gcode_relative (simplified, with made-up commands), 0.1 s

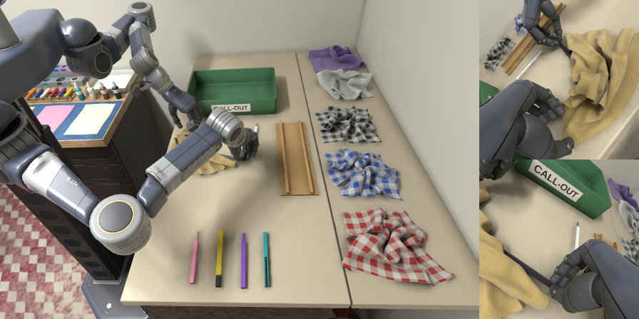R 533 17 18, 0 0 -100, 26 97 0, 0, tips 15 42 123, 20 55 125, 4 56 125, -13 51 122, -28 53 109. L 348 155 33, -1 0 -100, -94 35 1, 34, tips 15 -23 124, 21 -72 125, 4 -72 125, -12 -71 122, -28 -73 109. Base. Camera 602 -637 641, -7 71 -70, 100 4 -7

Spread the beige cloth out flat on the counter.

T2 G91 G1 X-0.2 Y-0.2 Z-3.7 A0.0 B0.0 C0.0 S33.7
